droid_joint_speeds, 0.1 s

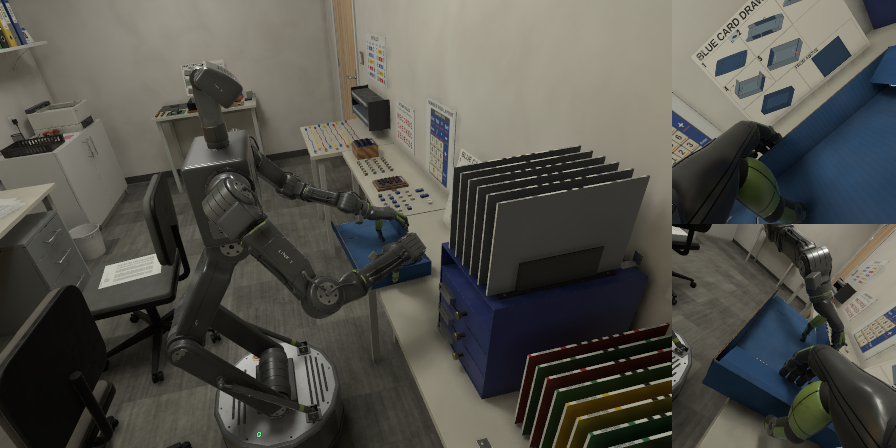R joints 38 32 -41 81 89 -74 -69, 467 -119 45, -1 17 -99, -3 99 17, 55, tips 15 12 124, 21 82 125, 4 82 125, -12 82 122, -27 82 111. L joints 31 29 -56 97 -5 -56 60, 552 108 33, 34 -4 -94, -94 8 -34, 79, tips 14 0 124, 21 -93 126, 4 -95 125, -12 -94 121, -27 -94 108. Torso joints 446. Base. Camera 180 -1100 834, 11 86 -50, 98 -19 -10

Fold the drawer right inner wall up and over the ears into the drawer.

[0.15, -0.15, -0.13, -0.32, -0.05, -0.15, -0.23, 0.54, 0.000, 0.030, 0.000, 0.000, -0.015, 0.000, 0.000, 0.000, 0.000, 0.000, -0.015, 0.000, 0.000, -0.025, 0.000, 0.00, 0.00, 0.00, 0.00, 0.00, 0.00, 0.00, 0.20, 0.000, 0.000, 0.000, 0.000, 0.000, 0.000, 0.000, 0.000, 0.000, 0.000, 0.000, 0.000, 0.000, 0.000, 0.000, 0.000, 0.000, 0.000, 0.00]
